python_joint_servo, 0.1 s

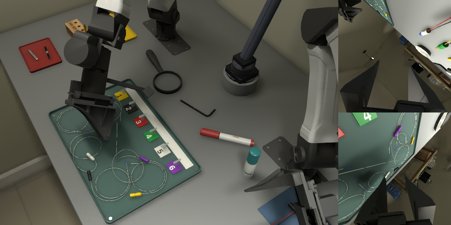R joints 32 14 119 -3 79 49, 418 0 61, 53 55 -64, -1 76 65, 46. L joints -60 -34 153 30 13 -26, 274 350 127, 91 -38 -19, 23 82 -52, 75. Camera 554 488 733, -34 -53 -77, -84 54 1
right.servo_j([0.558, 0.245, 2.085, -0.050, 1.381, 0.847])
right.gripper.move(0.046)
left.servo_j([-1.054, -0.602, 2.667, 0.524, 0.227, -0.449])
left.gripper.move(0.075)

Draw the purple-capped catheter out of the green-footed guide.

right.servo_j([0.539, 0.124, 2.090, 0.052, 1.368, 0.838])
right.gripper.move(0.075)
